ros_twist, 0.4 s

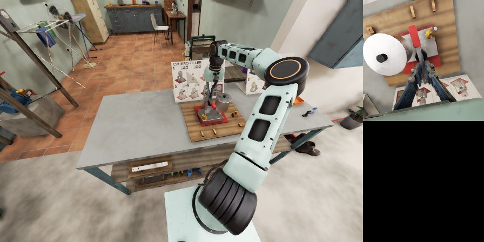R 594 -180 165, -1 0 -100, -1 100 0, 11. Base. Camera -3 120 656, 64 -12 -76, -19 -98 0

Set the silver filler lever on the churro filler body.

twist: {linear: {x: 0.007, y: 0.001, z: -0.017}, angular: {x: 0.01, y: 0.00, z: 0.00}}
gripper: {position: 0.000}
cmd_vel: {linear: {x: 0.000, y: 0.000}, angular: {z: 0.000}}
